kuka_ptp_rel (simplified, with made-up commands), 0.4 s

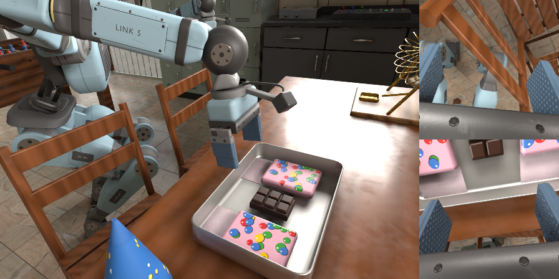R joints 0 111 -24 74 113 -65 24, 434 -881 123, 12 -13 -98, -73 -68 0, 94. L joints 89 5 -76 80 86 -103 75, 589 -72 160, 0 0 -100, 0 -100 0, 94. Torso joints 91. Camera 285 -1269 381, 20 84 -50, 96 -26 -6

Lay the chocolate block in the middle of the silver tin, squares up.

END
